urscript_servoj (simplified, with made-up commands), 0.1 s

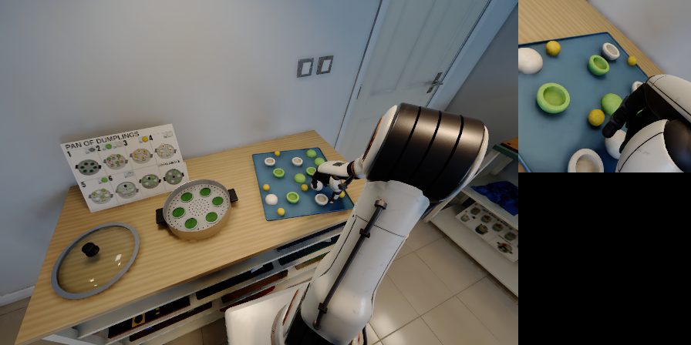R joints 49 17 117 43 48 -117, 490 -294 73, 0 0 -100, 97 25 0, 47, tips 22 19 177, 21 114 178, 9 62 105, -14 57 94, -30 56 84. Torso joints 528. Base. Camera 19 132 748, 69 -20 -70, -29 -96 0
servoj([0.8511, 0.3015, 2.0501, 0.7494, 0.8295, -2.0482])
rq_move(166)
set_thumb([0.022, 0.019, 0.177])
set_index([0.021, 0.114, 0.178])
set_middle([0.009, 0.062, 0.105])
set_ring([-0.014, 0.057, 0.094])
set_little([-0.030, 0.056, 0.084])
set_torso([0.528])
set_base([0.000, 0.000, 0.0000])

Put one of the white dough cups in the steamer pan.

servoj([0.8496, 0.3038, 2.0491, 0.7506, 0.8281, -2.0473])
rq_move(170)
set_thumb([0.022, 0.022, 0.177])
set_index([0.021, 0.113, 0.178])
set_little([-0.029, 0.056, 0.085])
